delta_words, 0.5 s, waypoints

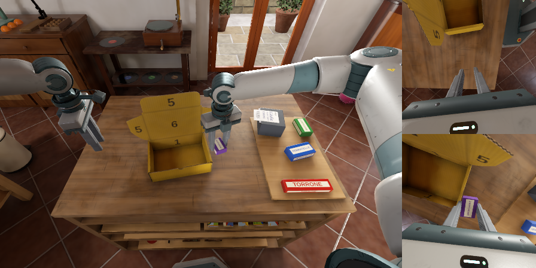R 68 564 434, 1 100 0, 93 -1 38, 44. L -353 495 388, 0 100 0, 19 -1 -98, 30. Base. Head -9 49. Camera 687, 0 75 66, 100 0 0

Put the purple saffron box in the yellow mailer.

R left 156 down 10 near 29 cw 11 close 2 L left 1 B500500500 E500500
